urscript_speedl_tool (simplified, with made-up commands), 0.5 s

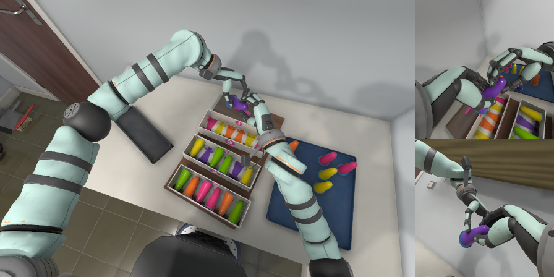R 79 458 312, -45 54 71, 9 -76 64, 18, tips 13 24 104, 18 55 105, 3 54 105. L 66 467 337, 21 83 -51, -89 -5 -46, 24, tips 12 -21 104, 18 -57 105, 3 -58 105. Base. Camera 760, -4 91 42, 100 5 0

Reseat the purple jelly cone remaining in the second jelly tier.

right: speedl(in_tool([0.001, 0.000, -0.001, 0.00, 0.00, 0.00]), a=5)
right: rq_move(245)
right: set_thumb([0.000, 0.000, 0.000])
right: set_index([0.000, 0.000, 0.000])
right: set_middle([0.000, 0.000, 0.000])
left: speedl(in_tool([0.001, 0.001, -0.002, 0.00, 0.00, 0.00]), a=5)
left: rq_move(157)
left: set_thumb([-0.001, 0.026, 0.005])
left: set_index([0.000, -0.018, 0.002])
left: set_middle([-0.002, -0.018, 0.003])
set_base([0.000, 0.000, 0.000])
